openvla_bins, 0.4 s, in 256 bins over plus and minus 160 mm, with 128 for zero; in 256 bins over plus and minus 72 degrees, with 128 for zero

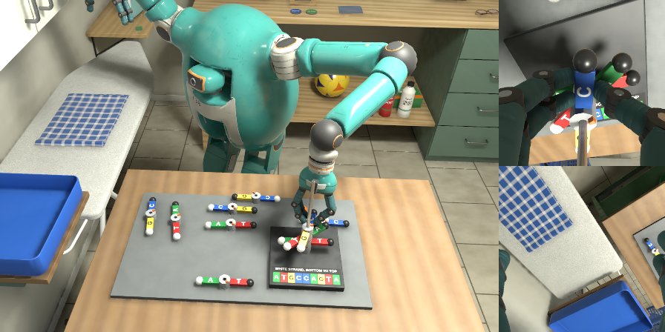R -392 -427 1278, -1 77 64, 83 36 -43, 126, tips 0 -75 146, 12 74 147, -12 74 147. L 153 129 1151, -8 84 54, 93 26 -27, 13, tips 0 18 145, 12 -13 147, -12 -12 147. Base. Camera 949, 0 -77 -64

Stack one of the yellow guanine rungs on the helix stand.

128 128 128 128 128 128 255 128 128 128 128 128 128 128 128 128 128 128 128 128 128 128 46 128 133 128 128 123 128 128 123 128 128 128 128
